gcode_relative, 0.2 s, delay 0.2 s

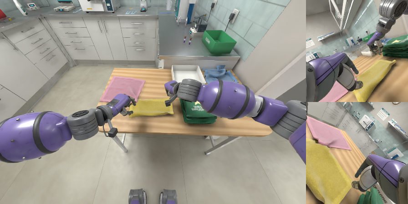R 543 -95 876, 20 -10 -98, 92 36 15, 4, tips 15 33 124, 16 61 125, 6 43 73, -10 40 65. L 445 98 903, 33 -31 -89, -85 31 -42, 13, tips 15 -26 124, 15 -67 126, 6 -43 74, -10 -40 66. Base. Head 0 52. Camera 161 0 1308, 62 0 -78, 0 -100 0

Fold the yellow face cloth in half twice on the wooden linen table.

T1 G91 G1 X9.4 Y-5.2 Z-15.6 A-2.9 B2.2 C2.3 S4.5
T1 M100 (thumb) -0.2 -7.1 1.6
T1 M100 (index) -1.2 6.9 2.4
T1 M100 (middle) 0.0 1.0 1.8
T1 M100 (ring) 0.0 -0.1 2.4
T2 G91 G1 X0.0 Y0.0 Z0.0 A0.0 B0.0 C0.0 S13.3
